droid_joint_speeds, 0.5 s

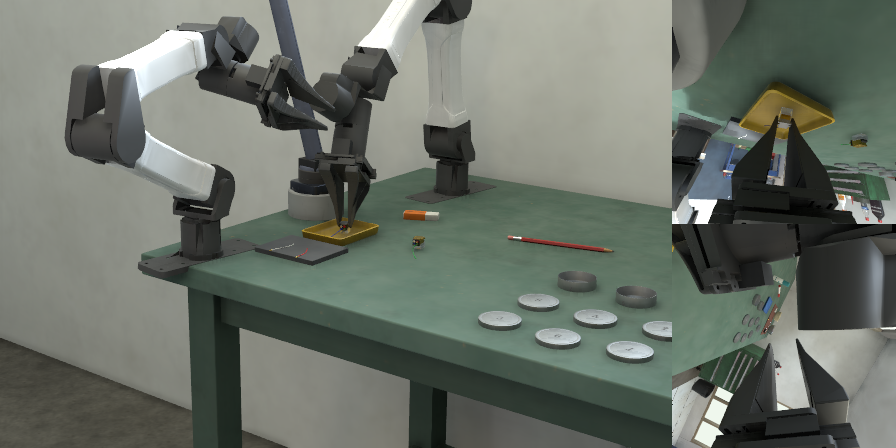R joints 108 -63 142 60 162 102, 160 -128 212, 84 49 -23, -12 59 80, 30. L joints 81 7 122 22 101 20, 131 -54 25, 26 -44 -86, 86 52 0, 16. Camera 1432 -1307 522, -70 66 -27, 69 73 0

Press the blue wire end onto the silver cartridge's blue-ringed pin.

[0.02, 0.01, -0.01, 0.15, 0.06, 0.15, 0.59, 0.00, 0.00, 0.00, -0.01, 0.00, 0.00, 0.61]
